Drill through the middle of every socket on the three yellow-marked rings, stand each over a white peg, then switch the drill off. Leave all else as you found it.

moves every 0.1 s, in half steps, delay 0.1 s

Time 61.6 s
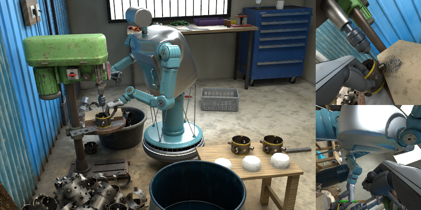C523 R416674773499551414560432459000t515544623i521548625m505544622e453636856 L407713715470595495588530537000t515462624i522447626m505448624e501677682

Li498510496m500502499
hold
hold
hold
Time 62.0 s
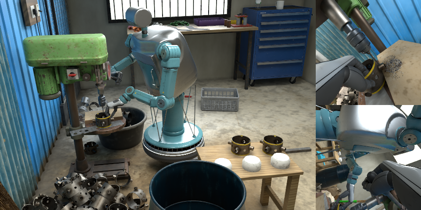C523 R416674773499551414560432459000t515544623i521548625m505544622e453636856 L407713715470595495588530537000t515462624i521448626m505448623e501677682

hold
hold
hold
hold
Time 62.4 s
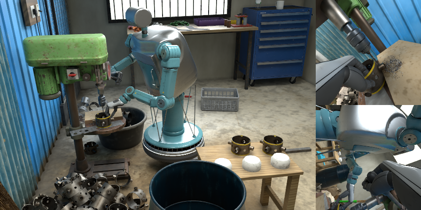C523 R416674773499551414560432459000t515544623i521548625m505544622e453636856 L407713715470595495588530537000t515462624i521448626m504448623e501677682

Ri496466478
hold
hold
hold
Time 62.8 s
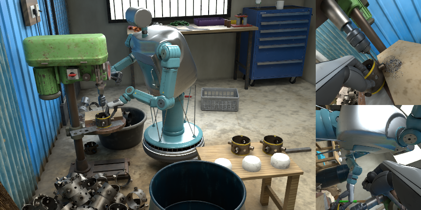C523 R416674772498551414560432459000t515544623i521549625m505544622e453636856 L407713715470595495588530537000t515462624i521448626m504448623e501677682

hold
hold
hold
hold
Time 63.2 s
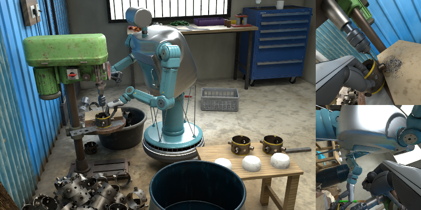C523 R416674772498551414560432459000t515544623i521549625m505544622e453636856 L407713715470595495588530537000t515462624i521448626m504448623e501677682

hold
hold
hold
hold
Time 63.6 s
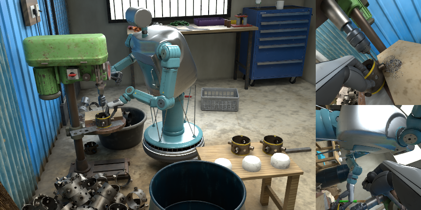C523 R416674772498551414560432459000t515544623i521549625m505544622e453636856 L407713715470595495588530537000t515462624i521448626m504448623e501677682

hold
hold
hold
hold
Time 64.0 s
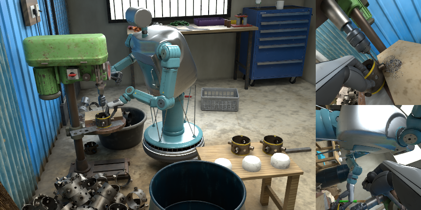C523 R416674772498551414560432459000t515544623i521549625m505544622e453636856 L407713715470595495588530537000t515462624i521448626m504448623e501677682

hold
hold
hold
hold
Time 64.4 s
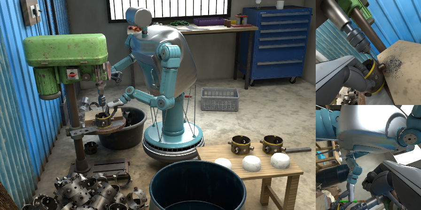C523 R416674772498551414560432459000t515544623i521549625m505544622e453636856 L407713715470595495588530537000t515462624i521448626m504448623e501677682

Lt501489496i500509496
hold
hold
hold
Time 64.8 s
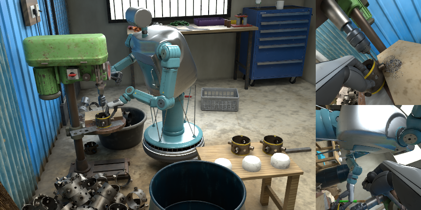C523 R416674772498551414560432459000t515544623i521548625m505544622e453636856 L407713715470595495588530537000t515462624i522448626m504448623e501677682

Li499508497
hold
hold
hold
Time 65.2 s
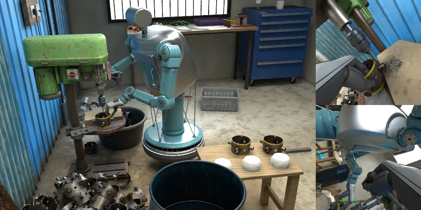C523 R416674772498551414560432459000t515544623i521548625m505544622e453636856 L407713715470595495588530537000t515462624i522448626m504448623e501677682

hold
hold
hold
hold
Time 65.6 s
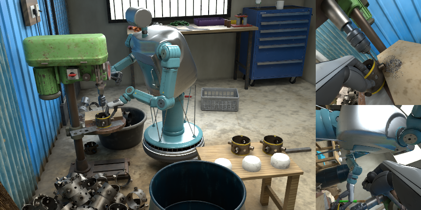C523 R416674772498551414560432459000t515544623i521548625m505544622e453636856 L407713715470595495588530537000t515462624i522447626m504448623e501677682

hold
hold
hold
hold
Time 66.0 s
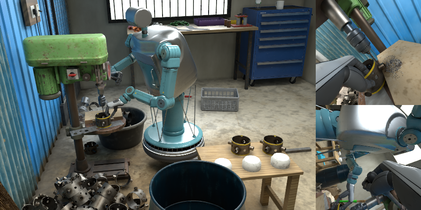C523 R416674772498551414560432459000t515544623i521548625m505544622e453636856 L407713715470595495588530537000t515462624i522447626m504448623e501677682

hold
hold
hold
hold
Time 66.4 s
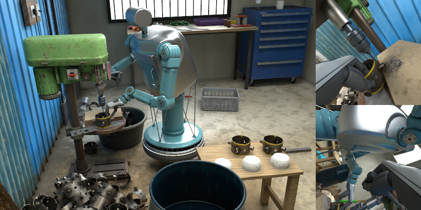C523 R416674772498551414560432459000t515544623i521548625m505544622e453636856 L407713715470595495588530537000t515462624i522447626m504448623e501677682

hold
hold
hold
hold
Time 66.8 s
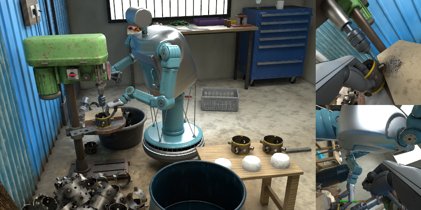C523 R416674772498551414560432459000t515544623i521548625m505544622e453636856 L407713715470595495588530537000t515462624i522447626m504448623e501677682

hold
hold
hold
hold
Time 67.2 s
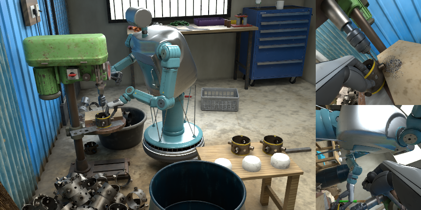C523 R416674772498551414560432459000t515544623i521548625m505544622e453636856 L407713715470595495588530537000t515462624i522447626m504448623e501677682

Lt500490497m500503499
hold
hold
hold
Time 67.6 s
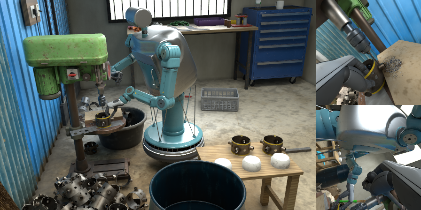C523 R416674772498551414560432459000t515544623i521548625m505544622e453636856 L407713715470595495588530537000t515462624i522448626m504448624e501677682

hold
hold
hold
hold
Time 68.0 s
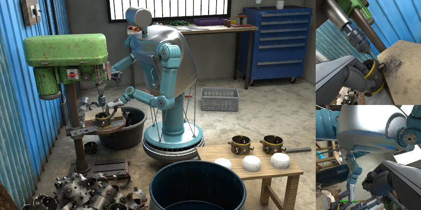C523 R416674772498551414560432459000t515544623i521548625m505544622e453636856 L407713715470595495588530537000t515462624i522448626m504449624e501677682

hold
hold
hold
hold
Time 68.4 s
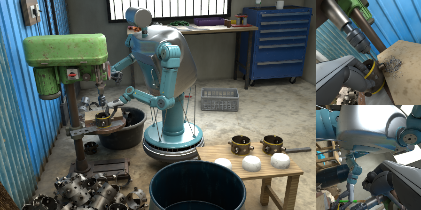C523 R416674772498551414560432459000t515544623i521548625m505544622e453636856 L407713715470595495588530537000t515462624i522448626m504449624e501677682

hold
hold
hold
hold
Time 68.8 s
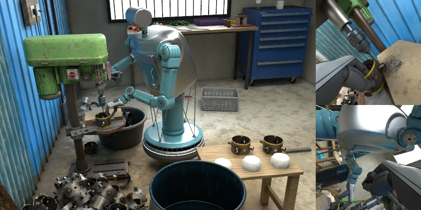C523 R416674772498551414560432459000t515544623i521548625m505544622e453636856 L407713715470595495588530537000t515462624i522448626m504449624e501677682

hold
hold
hold
hold
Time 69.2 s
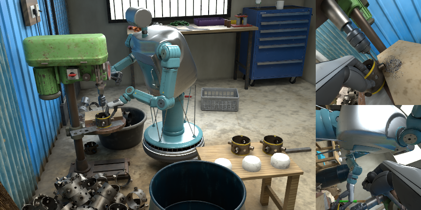C523 R416674772498551414560432459000t515544623i521548625m505544622e453636856 L407713715470595495588530537000t515462624i522448626m504449624e501677682

hold
hold
hold
hold
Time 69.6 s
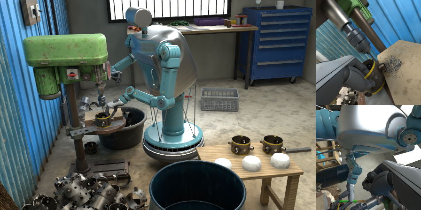C523 R416674772498551414560432459000t515544623i521548625m505544622e453636856 L407713715470595495588530537000t515462624i522448626m504449624e501677682

hold
hold
hold
hold
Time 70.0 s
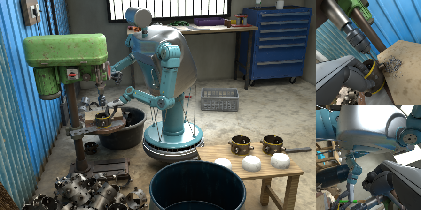C523 R416674772498551414560432459000t515544623i521548625m505544622e453636856 L407713715470595495588530537000t515462624i522448626m504449624e501677682

hold
hold
hold
hold
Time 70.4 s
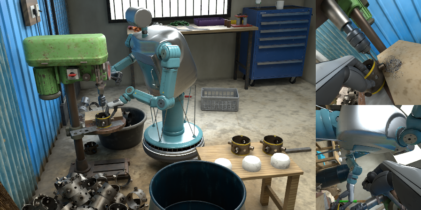C523 R416674773498551414560432459000t515544623i521548625m505544622e453636856 L407713715470595495588530537000t515462624i522448626m504449624e501677682

hold
hold
hold
hold
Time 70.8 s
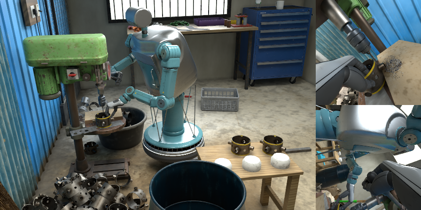C523 R416674773498551414560432459000t515544623i521548625m505544622e453636856 L407713715470595495588530537000t515462624i522448626m504449624e501677682

hold
hold
hold
hold
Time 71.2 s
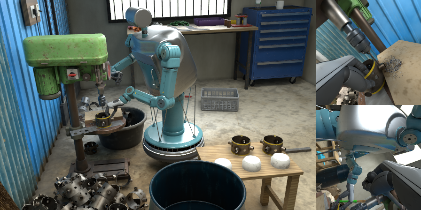C523 R416674773498551414560432459000t515544623i521548625m505544622e453636856 L407713715470595495588530537000t515462624i522448626m504449624e501677682

hold
hold
hold
hold
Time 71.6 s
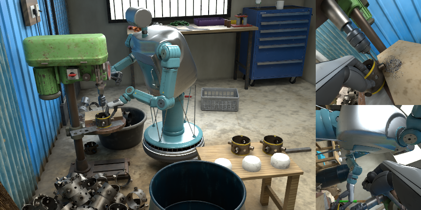C523 R416674773498551414560432459000t515544623i521548625m505544622e453636856 L407713715470595495588530537000t515462624i522448626m504449624e501677682

hold
hold
hold
hold
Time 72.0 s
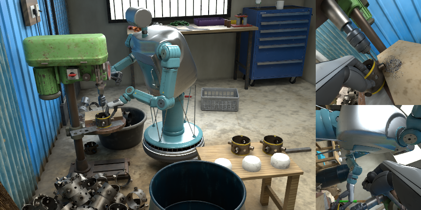C523 R416674773498551414560432459000t515544623i521548625m505544622e453636856 L407713715470595495588530537000t515462624i522448626m504449624e501677682

hold
hold
hold
hold
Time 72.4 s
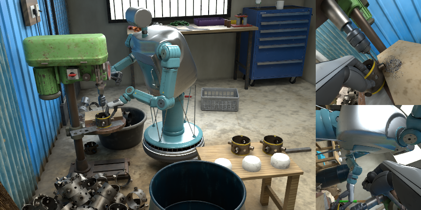C523 R416674773498551414560432459000t515544623i521548625m505544622e453636856 L407713715470595495588530537000t515462624i522448626m504449624e501677682

hold
hold
hold
hold
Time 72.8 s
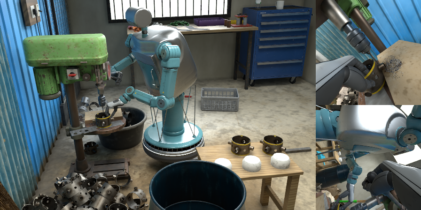C523 R416674773498551414560432459000t515544623i521548625m505544622e453636856 L407713715470595495588530537000t515462624i522448626m504449624e501677682

hold
hold
hold
hold
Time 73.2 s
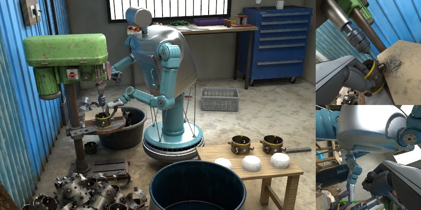C523 R416674773498551414560432459000t515544623i521548625m505544622e453636856 L407713715470595495588530537000t515462624i522448626m504449624e501677682

hold
hold
hold
hold
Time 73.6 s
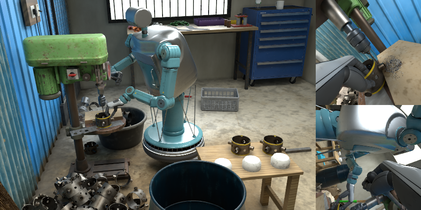C523 R416674773498551414560432459000t515544623i521548625m505544622e453636856 L407713715470595495588530537000t515462624i522448626m504449624e501677682

hold
hold
hold
hold
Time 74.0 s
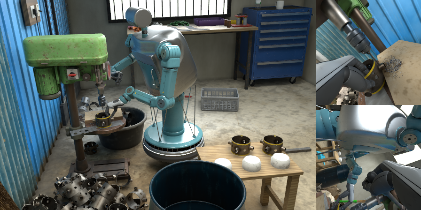C523 R416674773498551414560432459000t515544623i521548625m505544622e453636856 L407713715470595495588530537000t515462624i522448626m504449624e501677682

hold
hold
hold
hold
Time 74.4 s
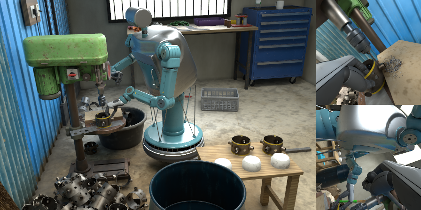C523 R416674773498551414560432459000t515544623i521548625m505544622e453636856 L407713715470595495588530537000t515462624i522448626m504449624e501677682

hold
hold
hold
hold
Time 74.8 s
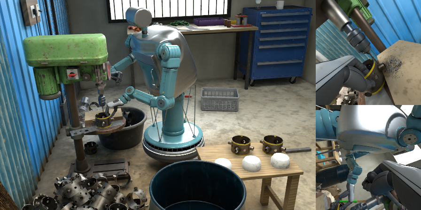C523 R416674773498551414560432459000t515544623i521548625m505544622e453636856 L407713715470595495588530537000t515462624i522448626m504449624e501677682

hold
hold
hold
hold
